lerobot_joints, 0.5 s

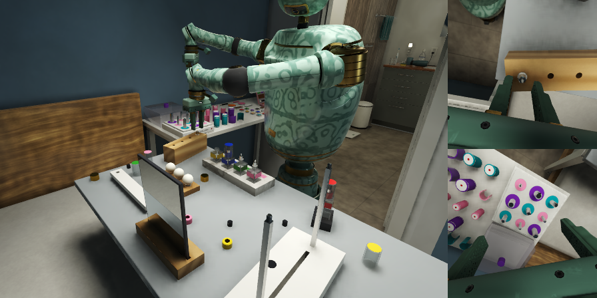R joints 118 88 -97 111 141 -128 94, 377 -465 1055, -1 0 -100, 42 91 0, 110. L joints 88 -17 -93 65 113 -104 50, 423 -158 906, 1 0 -100, 91 41 1, 30. Torso joints 313. Base. Camera 645 887 1275, -29 -87 -41, -95 30 2
{"right_j1.pos": 117.6, "right_j2.pos": 88.0, "right_j3.pos": -96.6, "right_j4.pos": 111.2, "right_j5.pos": 141.4, "right_j6.pos": -127.9, "right_j7.pos": 94.4, "right_grip.pos": 100, "left_j1.pos": 87.6, "left_j2.pos": -16.7, "left_j3.pos": -92.7, "left_j4.pos": 65.4, "left_j5.pos": 112.8, "left_j6.pos": -103.9, "left_j7.pos": 49.7, "left_grip.pos": 27, "t1.pos": 313.4, "forward.pos": 0.0, "left.pos": 0.0, "turn_left.pos": 0.0}

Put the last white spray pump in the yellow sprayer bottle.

{"right_j1.pos": 117.6, "right_j2.pos": 88.0, "right_j3.pos": -96.6, "right_j4.pos": 111.2, "right_j5.pos": 141.5, "right_j6.pos": -127.9, "right_j7.pos": 94.4, "right_grip.pos": 100, "left_j1.pos": 84.7, "left_j2.pos": -17.1, "left_j3.pos": -93.8, "left_j4.pos": 63.6, "left_j5.pos": 109.6, "left_j6.pos": -101.7, "left_j7.pos": 47.6, "left_grip.pos": 27, "t1.pos": 313.4, "forward.pos": 0.0, "left.pos": -0.2, "turn_left.pos": 0.0}
